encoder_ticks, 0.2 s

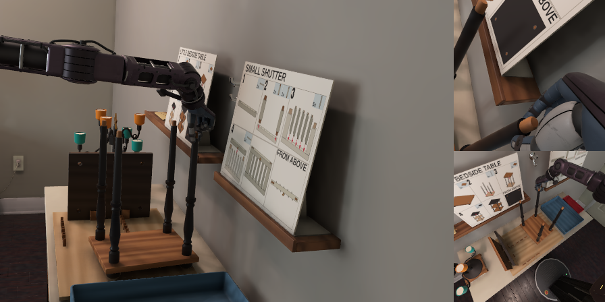R joints 86 21 -91 32 113 -55 -39, 695 -153 412, 0 0 -100, 74 67 0, 7, tips 12 26 105, 13 55 105, 6 36 62, -8 34 55, -18 33 50. Torso joints 900. Base. Camera 271 -1473 707, 36 91 -23, 93 -35 9
3028,2290,1013,2414,3328,1422,1600,7,12,26,105,13,55,105,6,36,62,-8,34,55,-18,33,50,900,0,0,2048

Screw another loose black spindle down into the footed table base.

3029,2294,1011,2422,3325,1423,1603,4,13,30,104,14,52,104,6,36,62,-8,34,56,-18,33,50,900,0,0,2048
